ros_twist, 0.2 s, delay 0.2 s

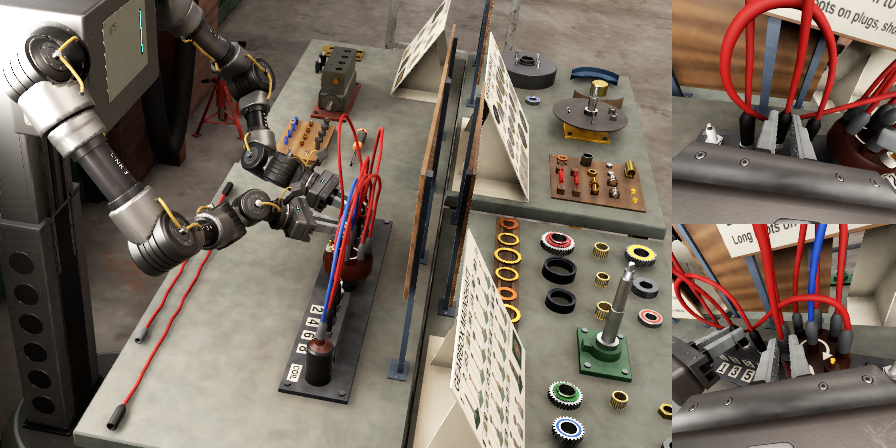R 589 33 146, 86 40 -32, 42 -91 -1, 15. L 621 160 124, 96 -16 -25, -17 -99 -1, 17. Base. Camera 810 -1589 1219, -11 83 -55, 98 18 7

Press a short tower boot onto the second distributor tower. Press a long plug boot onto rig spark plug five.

right_twist: {linear: {x: 0.000, y: 0.000, z: 0.029}, angular: {x: -0.02, y: 0.00, z: -0.01}}
right_gripper: {position: 0.000}
left_twist: {linear: {x: 0.000, y: 0.001, z: 0.018}, angular: {x: 0.00, y: 0.00, z: 0.00}}
left_gripper: {position: 0.000}
cmd_vel: {linear: {x: 0.000, y: 0.000}, angular: {z: 0.00}}
